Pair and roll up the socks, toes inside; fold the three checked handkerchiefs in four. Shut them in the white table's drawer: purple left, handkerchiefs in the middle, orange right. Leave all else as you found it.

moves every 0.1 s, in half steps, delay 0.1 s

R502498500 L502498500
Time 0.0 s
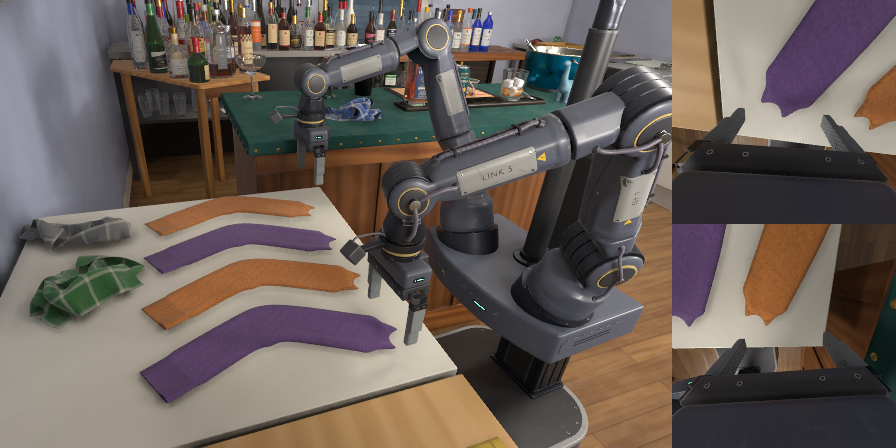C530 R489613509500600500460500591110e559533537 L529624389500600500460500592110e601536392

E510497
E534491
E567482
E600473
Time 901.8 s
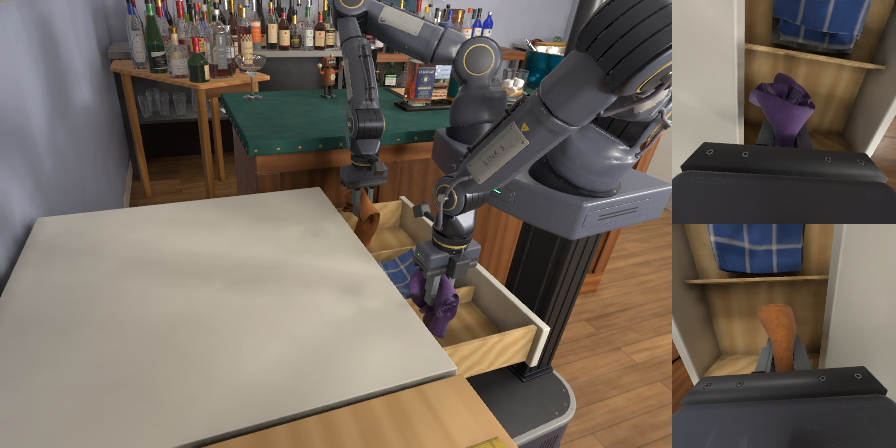C530 R523636500502600497408500461020e512519554 L554636414499600504592500539020e582512375

R506526502 L506526502
R509522504 L511522504
R514522503 L515522506
R515520506 L515522506
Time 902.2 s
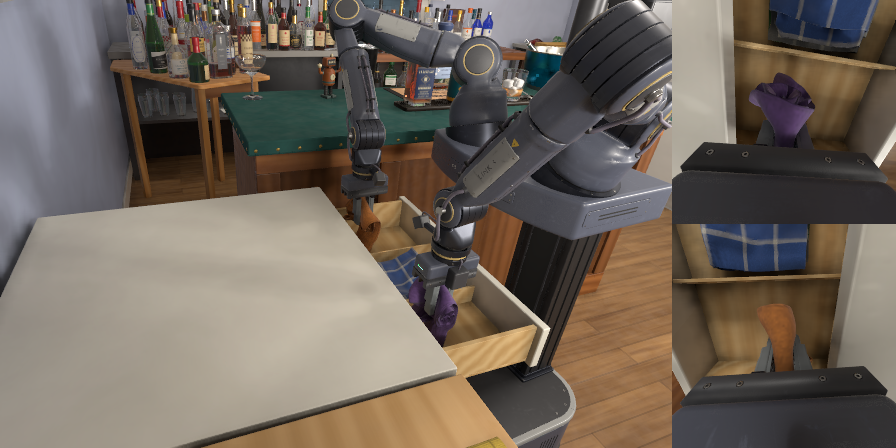C530 R525642500501600497408500461020e510526553 L556642415498600504592500539020e579519375

R519522507 L516522504
R519520507 L517520506
R519520507 L521520508
R519520507 L521520506
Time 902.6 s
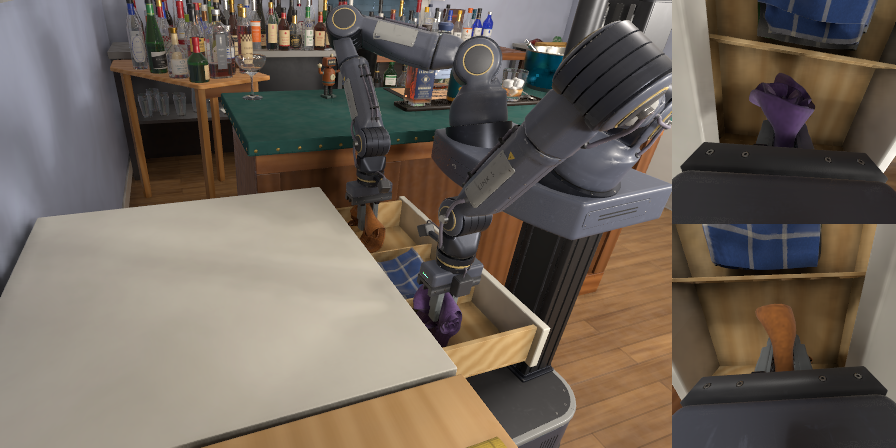C530 R528647502501600497408500461020e509531554 L559647416498600504592500539020e578524374

R521520506 L521520506
R521518508 L519518507
R521518508 L521518508
R521518508 L521518506
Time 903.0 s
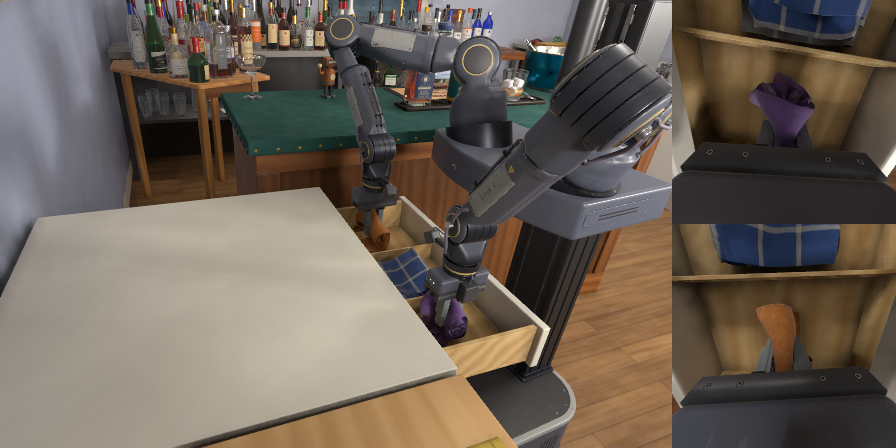C530 R532651503502600497408500461020e508536554 L563651417498600504592500539020e578528373

R521520508 L521520508
R521520508 L521520508
R519518507 L521518508
R518516505 L517516506
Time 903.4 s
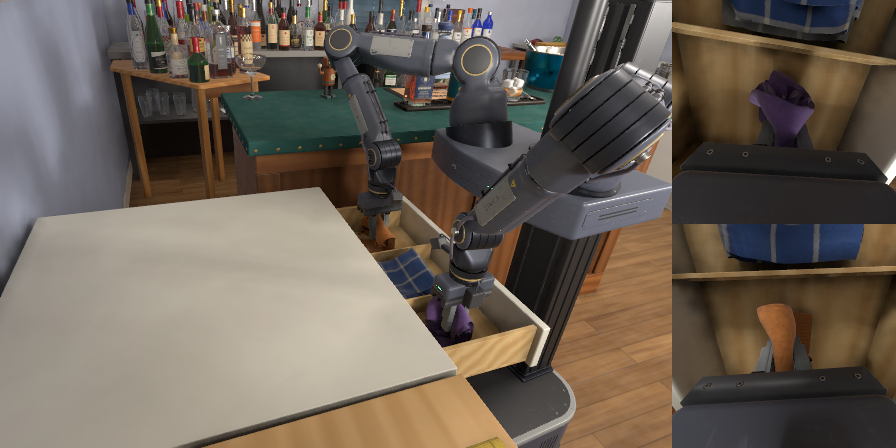C530 R537656505501600497408500461020e509543556 L568656419498600504592500539020e579535370

R516516504 L513516505
R511516504 L512516502
R507512505 L509512504
R505508504 L507508503
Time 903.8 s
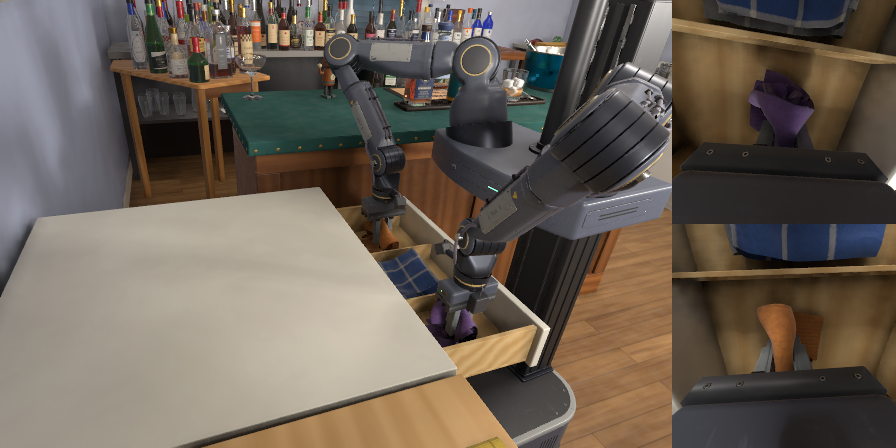C530 R539659505501600497408500461021e509547557 L570659420498600504592500539020e580540369

R504504501 L504504501
hold
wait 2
R502500501500500500513 L502500501500500500513
L500500500
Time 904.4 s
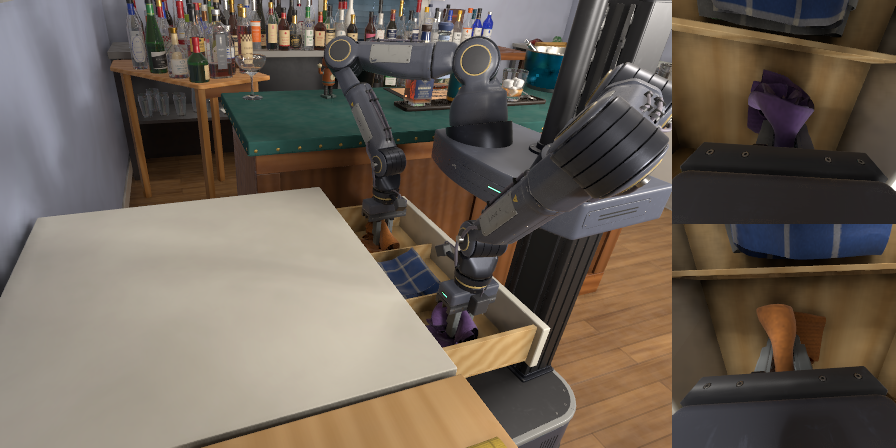C530 R539660506501600497408500461021e509548557 L570660420498600504592500539020e580541369

hold
R500500500 L500498500
R500498500500500500514 L502498501500502500514
L500498500
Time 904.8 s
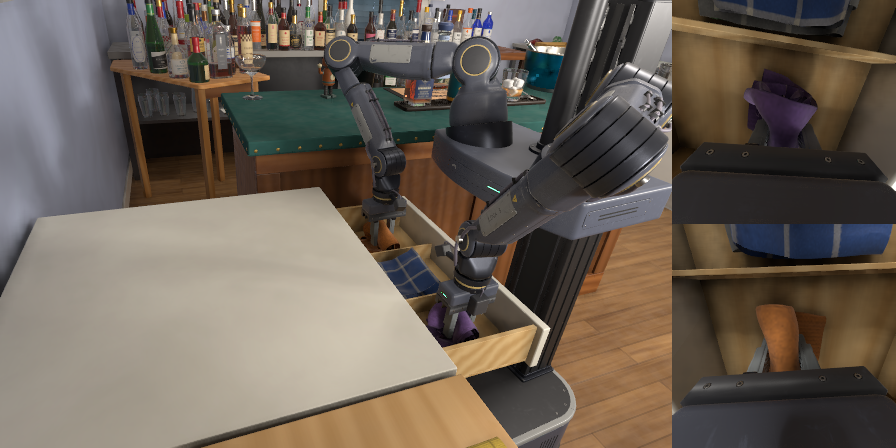C530 R539660506501600497408500461047e509548557 L570660420498600504592500539047e580541369

R501498498500500500515 L500498500500500500515
hold
R500498500 L500498500
R500498500
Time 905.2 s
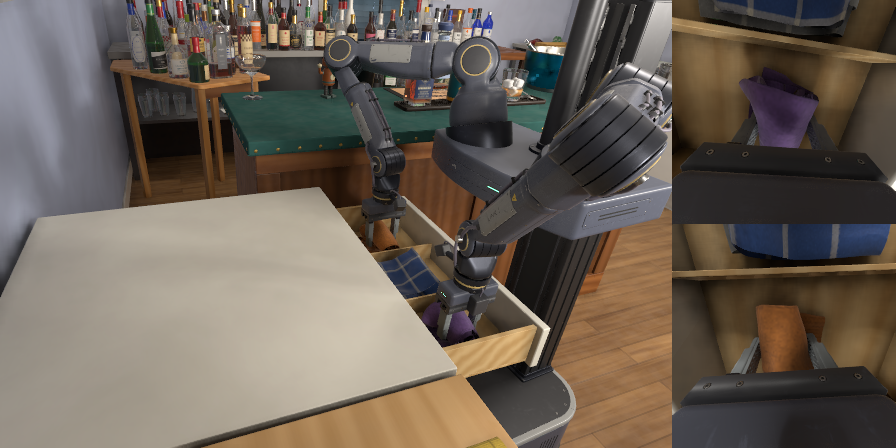C530 R539660505501600497408500461062e509548557 L570660420499600504592500539062e580540369

R500498500500500500515 L500498500500500500515
hold
R500498500 L500498500
hold
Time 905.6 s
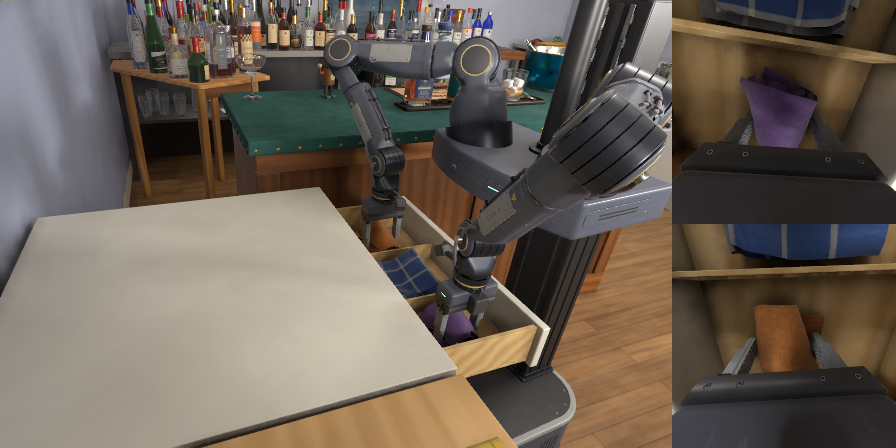C530 R538660505502600497408500461077e509547556 L570660420499600504592500539077e579540370

R500498500500500500514 L500498500500500500514
hold
R500498500500500500515 L500498500499500502515
hold
